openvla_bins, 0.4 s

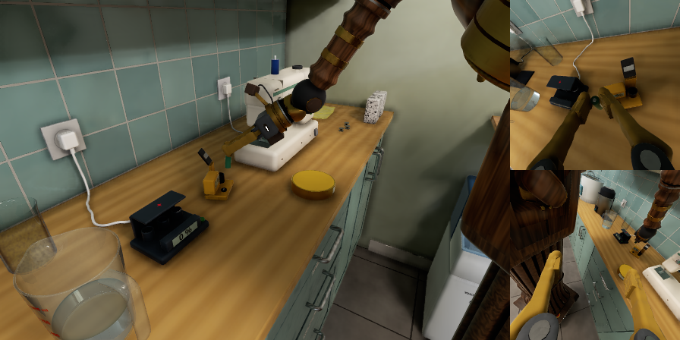R 502 -174 533, -80 56 -22, -51 -43 75, 100. L -58 -52 650, -82 50 28, 10 -36 93, 12. Camera 416, -1 -88 -48

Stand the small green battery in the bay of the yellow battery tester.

128 128 128 128 128 128 255 113 122 169 116 182 145 0
